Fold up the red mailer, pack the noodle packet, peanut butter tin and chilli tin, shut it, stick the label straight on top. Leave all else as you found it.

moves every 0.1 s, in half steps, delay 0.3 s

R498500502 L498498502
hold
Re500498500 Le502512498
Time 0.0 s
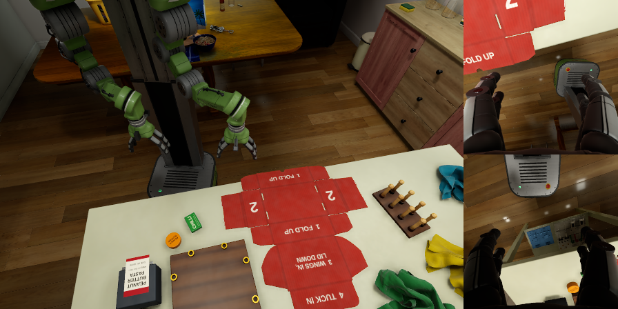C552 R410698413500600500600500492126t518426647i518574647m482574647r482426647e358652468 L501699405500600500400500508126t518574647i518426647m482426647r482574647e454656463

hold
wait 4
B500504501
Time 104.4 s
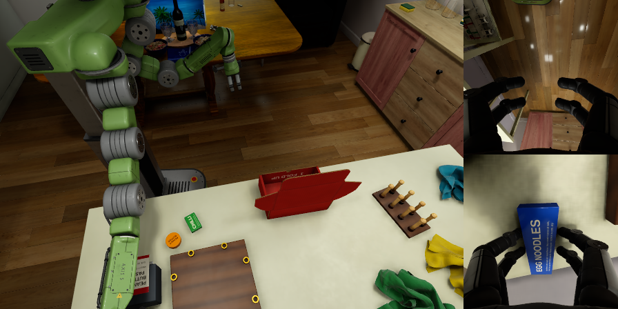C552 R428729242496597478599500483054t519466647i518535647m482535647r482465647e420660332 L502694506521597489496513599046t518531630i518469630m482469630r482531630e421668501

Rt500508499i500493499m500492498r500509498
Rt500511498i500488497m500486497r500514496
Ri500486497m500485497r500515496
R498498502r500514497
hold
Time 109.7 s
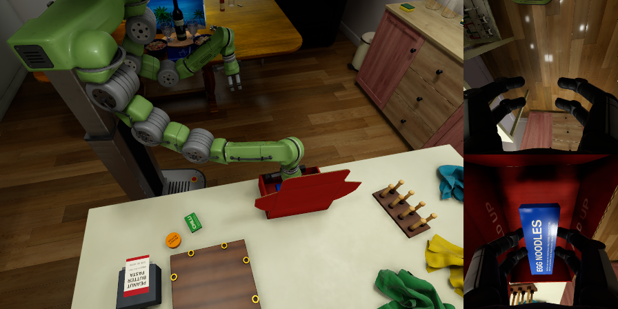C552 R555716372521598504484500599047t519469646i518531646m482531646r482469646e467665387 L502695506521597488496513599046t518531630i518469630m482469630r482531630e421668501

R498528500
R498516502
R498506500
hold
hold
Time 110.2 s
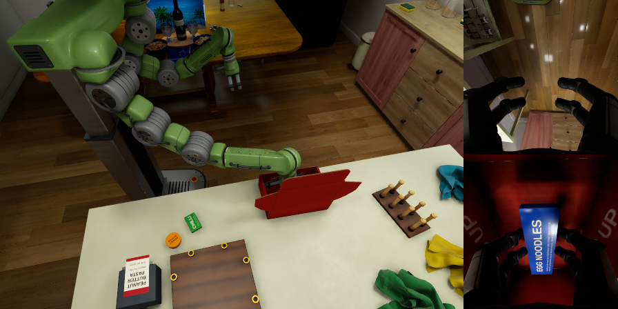C552 R555727372522597504484500599047t519469646i518531646m482531646r482469646e466668387 L502695506521597488496513599046t518531630i518469630m482469630r482531630e421668501

Rt500505499i500494499m500493499r500507499
Rt500501500i500500501m500499500r500501500
Rt500499500i500501500m500501500r500499500
Rt500498500i500502500m500501500r500498500
Rt500498500i500502500m500502500r500498500
Rt500497500i500503500m500502500r500497500
Rt500496500i500506500m500505500r500496500
Ri500506500m500504500
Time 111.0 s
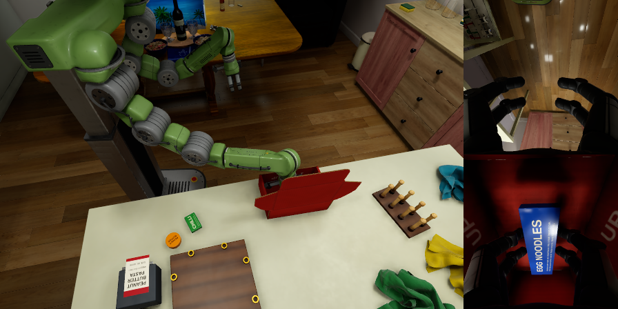C552 R555728372522597504484500599050t519466646i518533646m482533647r482466647e466668387 L502695506521597488496513599046t518531630i518469630m482469630r482531630e421668501

Ri500507501
Ri500506501
R498478502i500506501
R498442502
R498410500i500500501
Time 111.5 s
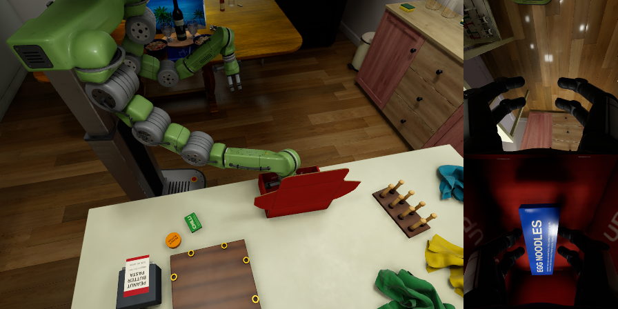C552 R555728372522597504484500599058t519462646i518537646m482538647r482463647e466668387 L502694506521597488496513599046t518531630i518469630m482469630r482531630e421668501

R496400501i500497500
R480410501502502502500
R452432506503502504500
R424454508503502506500
R407468511503502506500
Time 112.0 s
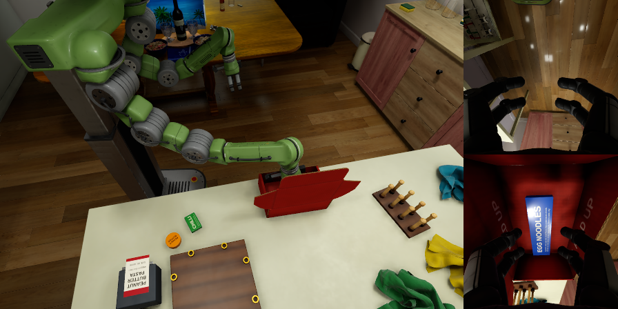C552 R555711372523597504484500599061t519462646i518540647m482538647r482463647e466665387 L502695506521597488496513599046t518531630i518469630m482469630r482531630e421668501

R397476513505504507500
R393480513505504507500
R395480513505502507500
R399482513505502507500
R414484510503502508500
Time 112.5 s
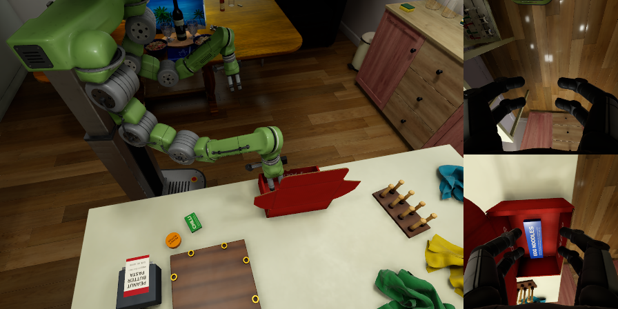C552 R534701375519598506487496599060t519462646i518539647m482538647r482463647e454668388 L502694506521597488496513599046t518531630i518469630m482469630r482531630e421668501

R438488508503502508500
R464492506
R484498503
hold
hold
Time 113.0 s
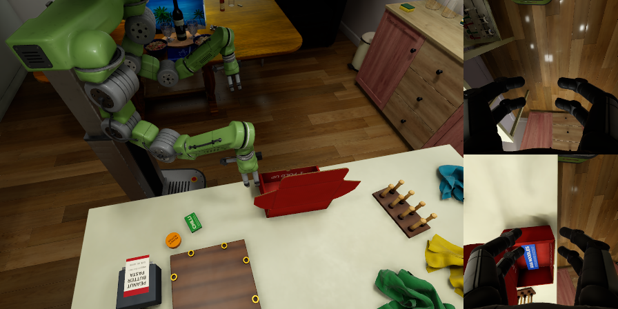C552 R513697377515598509489493599060t519462646i518539647m482538647r482463647e438669392 L502694506521597488496513599046t518531630i518469630m482469630r482531630e421668501

hold
hold
hold
R496498499
hold
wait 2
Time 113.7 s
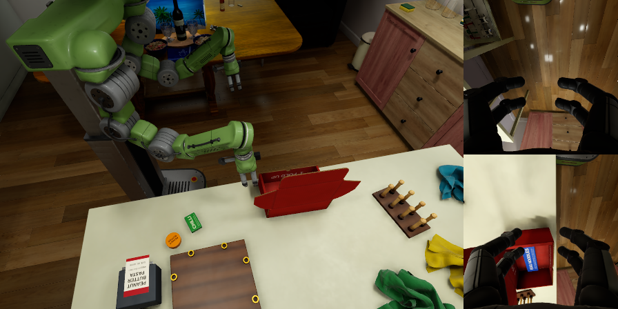C552 R512697377514599509489492599060t519462646i518539647m482538647r482463647e437669392 L502694506521597488496513599046t518531630i518469630m482469630r482531630e421668501

B501501498
B503504494
B506509487
B509515479
Re492490503 B513520471
B516524464
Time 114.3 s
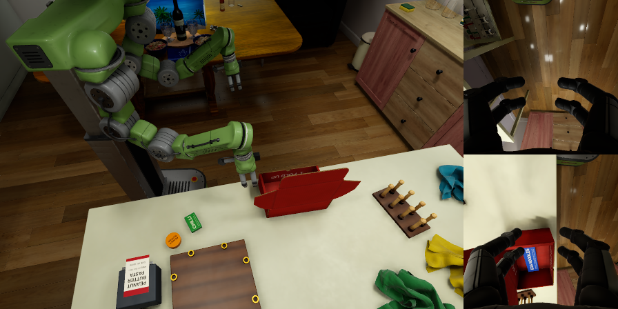C552 R512697377514599509490492599060t519462646i518539647m482538647r482463647e436669392 L503694506521597488497513599046t518531630i518469630m482469630r482531630e422668501

B519528457
R500500502 B522532451
B526536445
B529540439
B531543434
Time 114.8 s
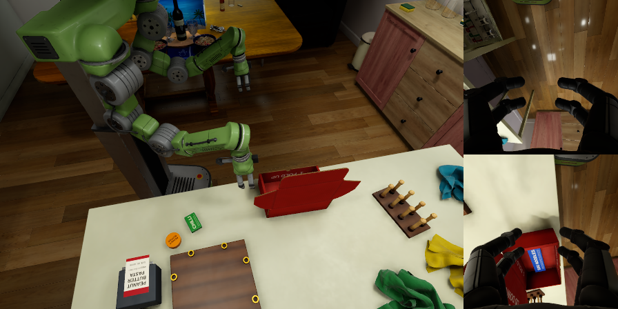C552 R510697375515599508501492600060t519462646i518539647m482538647r482463647e437668398 L515694504520597486507513599046t518531630i518469630m482469630r482531630e434668508

B533546429
B535549425
B538551420
B539553417
B541554415
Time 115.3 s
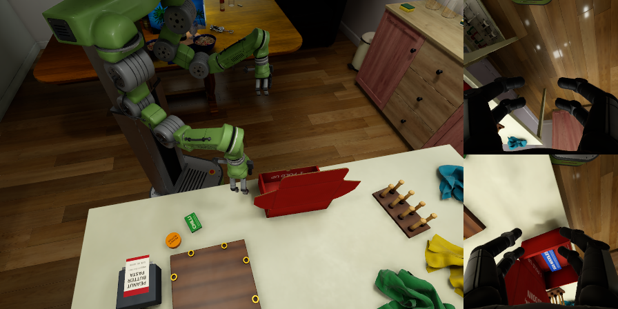C552 R506697370517599504523492597060t519462646i518539647m482538647r482463647e440668409 L540694495516597482529513595046t518531630i518469630m482469630r482531630e462668517

B541556414
B542556412
B542557411
B543557411
B542557412
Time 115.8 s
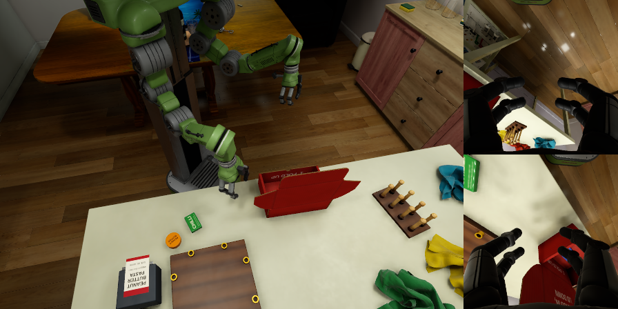C552 R499697366517599499551492586060t519462646i518539647m482538647r482463647e447668422 L569694475510597478556513582046t518531630i518469630m482469630r482531630e500668519

B542555413
B541554415
B539553418
B537551421
B535548425
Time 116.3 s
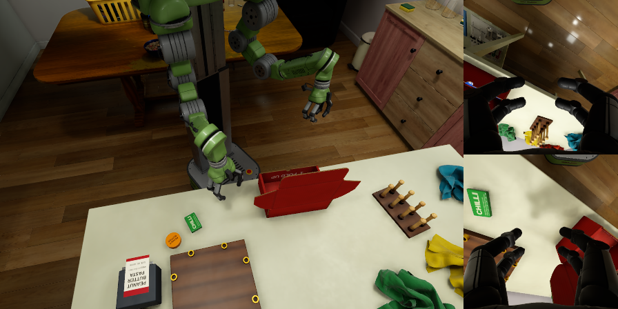C552 R491697363516599494575492566060t519462646i518539647m482538647r482463647e459668433 L591695446503597476579513560046t518531630i518469630m482469630r482531630e540668508

B534546429
B531543433
B528540439
B525536445
B522532451
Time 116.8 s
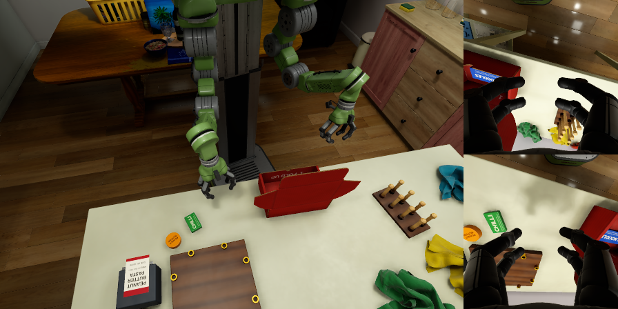C552 R484697363513599489590492542060t519462646i518539647m482538647r482463647e473668439 L603695415496597476592513536046t518531630i518469630m482469630r482531630e571668489

B520528457
B516524464
B513519471
B509514478
B506509486
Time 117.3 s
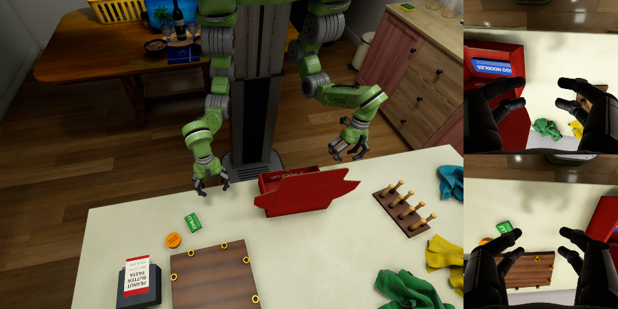C552 R479697364511599487597492524060t519462646i518539647m482538647r482463647e482668441 L605695392491597478598513518046t518531630i518469630m482469630r482531630e588668471

B503505493
hold
hold
hold
hold
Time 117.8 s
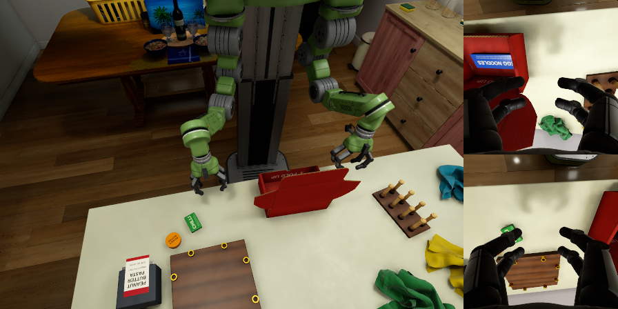C552 R477697365510599486598492517060t519462646i518539647m482538647r482463647e486668442 L605695383490597478599513511046t518531630i518469630m482469630r482531630e594668464

hold
R490504491500504500500t500498500i500501500m500502500r500498500 L515498504496500499500
R478510477500510502500t500496500i500503500m500504500r500496500e493494479 L532494507491500497500
R459520458503518504500r500496500 L550490508487500496500
R442528441503524504500 L562490508485500494500
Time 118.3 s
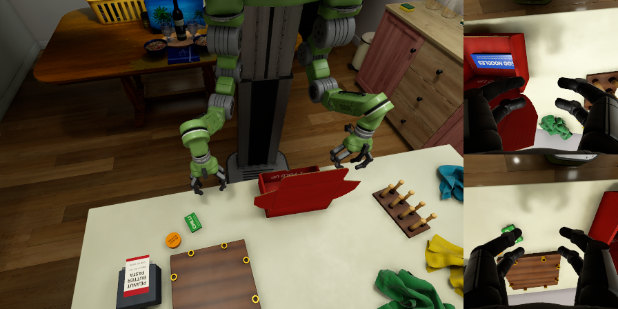C552 R476697365510599486598492517060t519462646i518539647m482538647r482463647e486668442 L605695383490597478599513511046t518531630i518469630m482469630r482531630e594668464

R429536424503530504500 L556492507485500494500
R421538416503534506500i500501500 L541494505489500496500
R419538414503534506500 L523496504
R419538416501534506500
R424536421501532506500 L501498504
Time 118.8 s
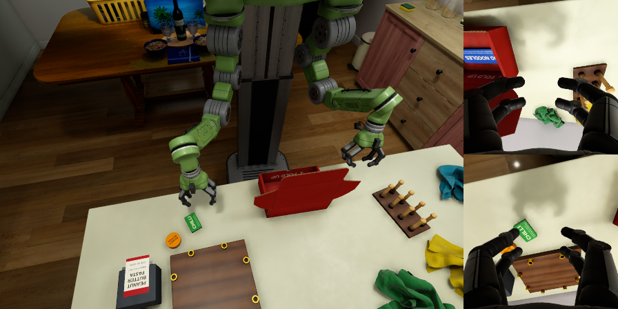C552 R465703353506599488600494500066t519459646i518541647m482541647r482459647e481668430 L617693385493594468599511509046t518531630i518469630m482469630r482531630e595671466

R432532430501530506500
R449522448499522506500
R468512467499514504500
R485504484 L502500502498500500500
hold
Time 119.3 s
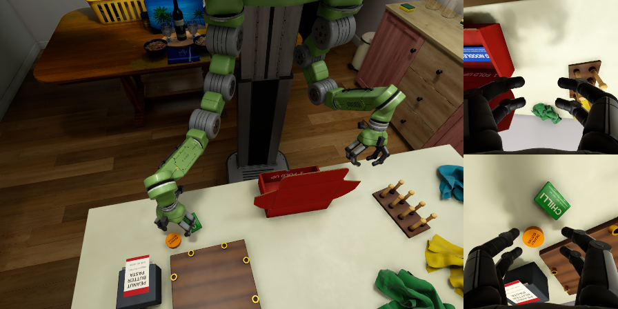C552 R445714332499600492596498472067t519458646i518542647m482541647r482459647e471660409 L620692385494594466599510509046t518531630i518469630m482469630r482531630e595672467

L501498504
hold
hold
hold
hold
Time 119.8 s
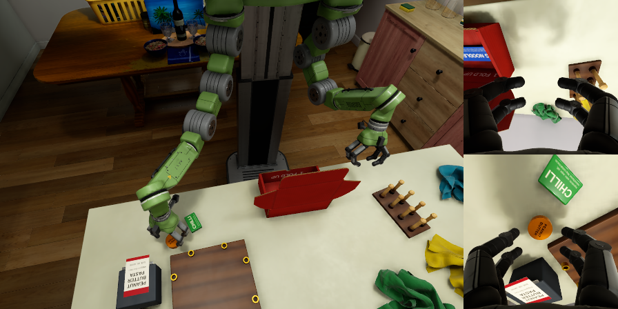C552 R441716327497600492594500466067t519458646i518542647m482541647r482459647e469656405 L620692385494594465599510509046t518531630i518469630m482469630r482531630e595672467

L502500500
hold
L502500500
hold
hold
hold
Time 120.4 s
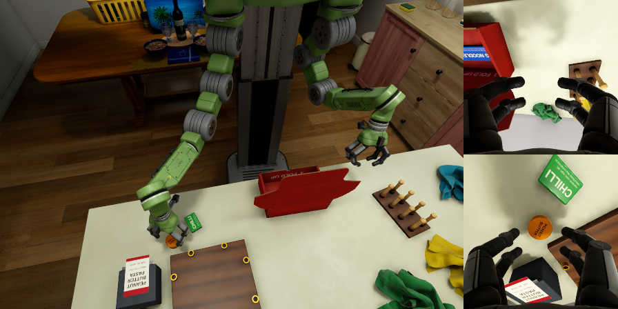C552 R441715327497600492594500466067t519458646i518542647m482541647r482459647e469657405 L620692384494594465599510509046t518531630i518469630m482469630r482531630e595672467

R500522502498502500500
R499544504
R501550504
R500540502
R500536502
R501534504
